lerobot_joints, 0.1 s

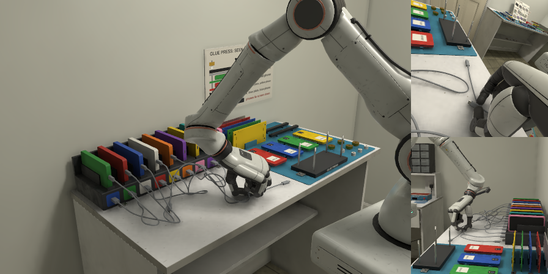R joints -25 37 104 -55 86 145, 526 68 4, 15 -15 -98, -54 -84 5, 0, tips 24 51 156, 26 77 156, 9 64 89, -15 61 79, -32 59 73. Torso joints 518. Base. Camera -288 748 572, 79 -51 -34, -55 -84 -2
{"j1.pos": -25.5, "j2.pos": 37.4, "j3.pos": 104.1, "j4.pos": -54.9, "j5.pos": 85.6, "j6.pos": 145.3, "grip.pos": 0, "thumb_x.pos": 24.2, "thumb_y.pos": 51.4, "thumb_z.pos": 155.6, "index_x.pos": 26.2, "index_y.pos": 77.1, "index_z.pos": 156.3, "middle_x.pos": 9.3, "middle_y.pos": 64.3, "middle_z.pos": 89.2, "ring_x.pos": -14.7, "ring_y.pos": 61.0, "ring_z.pos": 79.5, "little_x.pos": -31.5, "little_y.pos": 59.4, "little_z.pos": 72.7, "t1.pos": 518.4, "forward.pos": 0.0, "left.pos": 0.0, "turn_left.pos": 0.0}

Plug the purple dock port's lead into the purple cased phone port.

{"j1.pos": -25.7, "j2.pos": 37.5, "j3.pos": 104.5, "j4.pos": -55.3, "j5.pos": 85.0, "j6.pos": 146.3, "grip.pos": 0, "thumb_x.pos": 25.3, "thumb_y.pos": 59.8, "thumb_z.pos": 151.5, "index_x.pos": 27.3, "index_y.pos": 71.1, "index_z.pos": 153.3, "middle_x.pos": 9.3, "middle_y.pos": 64.4, "middle_z.pos": 89.1, "ring_x.pos": -14.6, "ring_y.pos": 61.0, "ring_z.pos": 79.6, "little_x.pos": -30.9, "little_y.pos": 59.4, "little_z.pos": 72.9, "t1.pos": 518.4, "forward.pos": 0.0, "left.pos": 0.1, "turn_left.pos": 0.0}
